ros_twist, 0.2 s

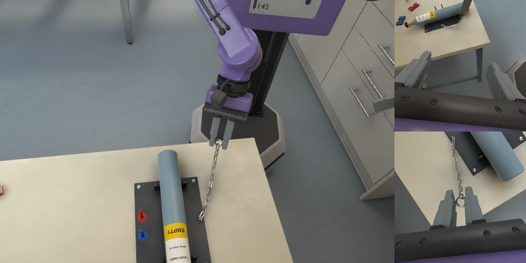R 553 -166 113, 46 -9 -89, -20 -98 -1, 19. L 539 168 231, 14 -82 -55, -94 6 -34, 94. Base. Camera 938 -223 676, -58 1 -81, -7 100 6

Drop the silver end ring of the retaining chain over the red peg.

right_twist: {linear: {x: 0.159, y: -0.113, z: 0.132}, angular: {x: 0.03, y: -0.05, z: 0.59}}
right_gripper: {position: 0.000}
left_twist: {linear: {x: 0.000, y: 0.000, z: 0.000}, angular: {x: 0.00, y: 0.00, z: 0.00}}
left_gripper: {position: 0.094}
cmd_vel: {linear: {x: 0.000, y: 0.000}, angular: {z: 0.00}}
